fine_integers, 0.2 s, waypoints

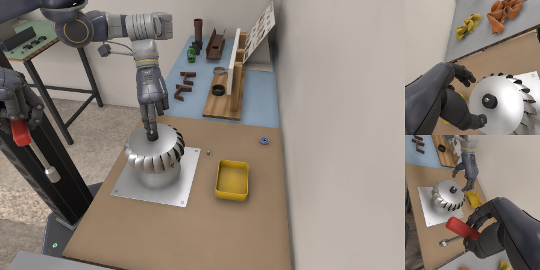R 328 -137 386, 0 0 -100, 49 87 0, 16, tips 14 29 124, 24 60 125, 5 61 126, -10 43 56, -22 41 51. L 399 123 232, 0 0 -100, -63 78 0, 65, tips 15 -7 124, 24 -87 125, 7 -86 125, -10 -41 66, -21 -40 59. Base. Camera 768 -279 665, -33 65 -69, 89 45 0
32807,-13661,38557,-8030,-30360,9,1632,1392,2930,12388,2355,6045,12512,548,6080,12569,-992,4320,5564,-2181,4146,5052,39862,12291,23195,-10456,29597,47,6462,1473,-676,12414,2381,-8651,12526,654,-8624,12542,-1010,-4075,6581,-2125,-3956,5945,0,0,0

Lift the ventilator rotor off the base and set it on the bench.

32817,-13641,38593,-8030,-30359,10,137,1648,5377,11508,2158,4778,12031,516,4859,12037,-1004,4345,5552,-2141,4148,5046,39467,11795,21827,-10678,29530,-23,6460,1477,-652,12400,2378,-8671,12525,607,-8655,12541,-1012,-4075,6588,-2142,-3961,5927,-1,4,0
